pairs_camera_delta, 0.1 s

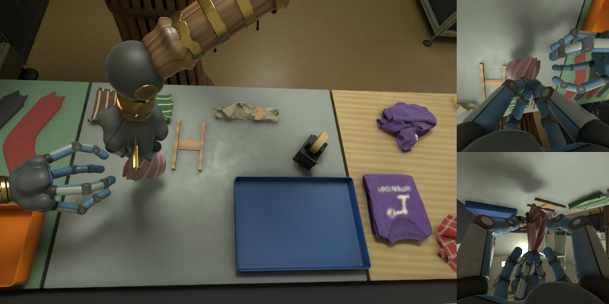R -327 59 630, 76 -11 64, 6 -97 -23, 80, tips 0 -50 179, 50 0 179, 0 50 179, -50 0 179. L -232 -4 591, -35 40 85, -54 66 -53, 0, tips 0 7 182, 11 0 180, -1 -13 180, -9 -2 182. Base. Camera 800, 7 -37 -93

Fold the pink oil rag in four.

R: position x=+6 y=-3 z=+2 rotation rx=-0.1 ry=+0.7 rz=-2.1 grip=+1 thumb thumb_x=+0 thumb_y=+0 thumb_z=+0 index index_x=+0 index_y=+0 index_z=+0 middle middle_x=+0 middle_y=+0 middle_z=+0 ring ring_x=+0 ring_y=+0 ring_z=+0 | L: position x=+1 y=-1 z=+0 rotation rx=-0.2 ry=+1.8 rz=+4.4 grip=-1 thumb thumb_x=+0 thumb_y=-32 thumb_z=-20 index index_x=-38 index_y=+0 index_z=-29 middle middle_x=+1 middle_y=+37 middle_z=-27 ring ring_x=+41 ring_y=+2 ring_z=-31
